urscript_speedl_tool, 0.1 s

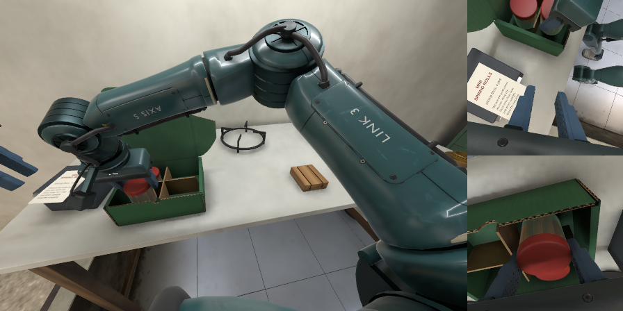R -238 292 278, -6 94 34, -98 1 -19, 58. L -392 196 209, 36 92 12, 33 -1 -94, 28. Base. Head -19 36. Camera 374, 0 58 81, 100 0 0

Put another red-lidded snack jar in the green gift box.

speedl(in_tool([0.030, 0.002, 0.072, 0.00, 0.00, 0.00]), a=5) # right
rq_move(142) # right
speedl(in_tool([0.000, 0.000, 0.000, 0.00, 0.00, 0.00]), a=5) # left
rq_move(190) # left
set_base([0.000, 0.000, 0.00])
set_head([0.00, 0.00])
